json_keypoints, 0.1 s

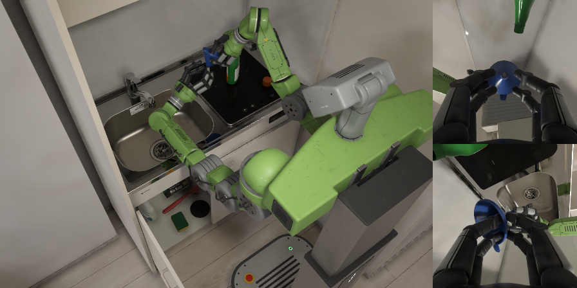R 659 -50 989, 47 32 -82, -83 49 -28, 0, tips 18 -6 147, 18 9 147, -18 6 146, -18 -9 146. L 684 -11 939, 16 -90 41, 99 15 -6, 30, tips 19 23 147, 18 -23 147, -18 -23 147, -18 23 147. Camera -276 593 2004, 49 -33 -81, -57 -82 -1
{"right": {"points": [602.2, -88.4, 1087.7, 667.0, -54.7, 992.0, 650.5, -44.9, 986.4], "thumb": [18.1, -6.0, 146.5], "index": [18.4, 8.5, 146.7], "middle": [-18.4, 6.1, 145.9], "ring": [-18.4, -8.6, 145.6]}, "left": {"points": [664.2, 96.9, 890.2, 708.5, -7.1, 937.4, 659.2, -14.9, 940.2], "thumb": [18.7, 22.6, 146.6], "index": [18.4, -23.4, 147.0], "middle": [-18.4, -22.8, 146.8], "ring": [-18.4, 22.6, 147.1]}}

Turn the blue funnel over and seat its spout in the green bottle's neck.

{"right": {"points": [602.1, -88.4, 1087.8, 667.0, -54.7, 992.1, 650.5, -44.9, 986.5], "thumb": [18.3, 5.8, 140.7], "index": [18.4, -8.5, 138.7], "middle": [-18.4, -7.9, 138.9], "ring": [-18.4, 5.2, 138.7]}, "left": {"points": [663.8, 99.7, 888.2, 707.8, -4.4, 935.5, 659.1, -12.1, 938.2], "index": [18.4, -22.9, 147.1], "middle": [-18.4, -23.1, 146.8], "ring": [-18.4, 22.9, 147.0]}}
